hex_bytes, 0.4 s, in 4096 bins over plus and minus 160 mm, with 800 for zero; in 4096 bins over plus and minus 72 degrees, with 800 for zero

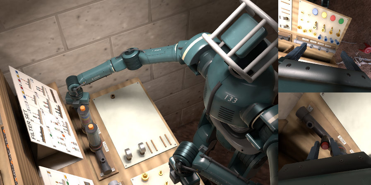R -367 1429 1041, 0 100 0, 100 0 -8, 34. L 90 1117 491, 0 100 0, 48 0 -88, 110. Base. Camera 1530, -4 78 62, 100 5 0

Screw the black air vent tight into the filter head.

7FB8088017FC8072E7AFC800800800800800800000800800800
